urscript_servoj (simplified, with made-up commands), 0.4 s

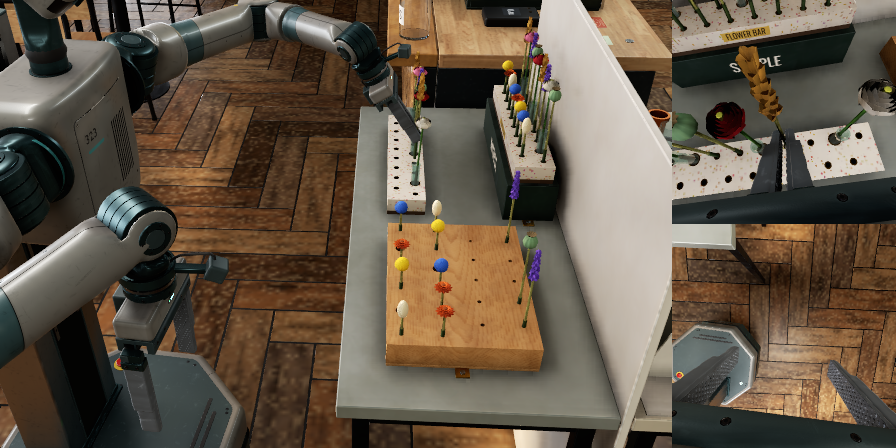R joints 103 83 -82 133 -74 104 -128, 378 -423 187, 0 0 -100, 0 -100 0, 128. L joints 74 71 -71 115 63 -75 50, 643 443 110, 53 5 -85, 9 -100 0, 6. Torso joints 586. Base. Camera 715 -1048 926, -14 80 -58, 99 16 -1
right: servoj([1.7912, 1.4476, -1.4281, 2.3261, -1.2987, 1.8112, -2.2258])
right: rq_move(0)
left: servoj([1.2878, 1.2367, -1.2318, 2.0017, 1.0928, -1.3017, 0.8747])
left: rq_move(243)
set_torso([0.586])
set_base([0.000, 0.000, 0.0000])

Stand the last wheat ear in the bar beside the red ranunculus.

left: servoj([1.2427, 1.2391, -1.2479, 2.0068, 1.0422, -1.2579, 0.8965])
left: rq_move(240)
set_base([0.000, 0.000, 0.0002])
